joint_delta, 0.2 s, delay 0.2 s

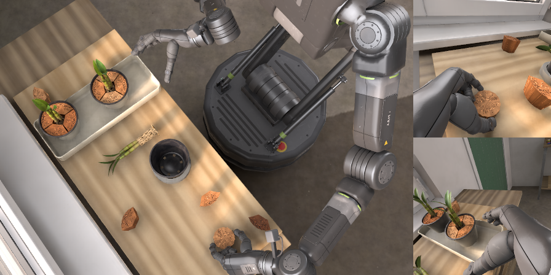R joints 14 7 -49 131 -51 -112 118, 405 -120 148, 78 13 -62, 17 -99 0, 96, tips 15 -12 123, 21 106 124, 4 106 125, -13 107 122, -28 104 102. L joints 30 41 -9 62 90 -68 -15, 531 353 29, -11 -66 -74, -99 16 0, 38, tips 15 -10 125, 15 -81 126, 6 -43 74, -10 -40 66, -22 -39 60. Torso joints 289. Base. Camera 617 386 1239, -18 -23 -96, -78 62 0

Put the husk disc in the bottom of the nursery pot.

Rt500500500r500500500 L500500500500500500500482t501483499i501516498m500500496r500500496l501500497 B500500500
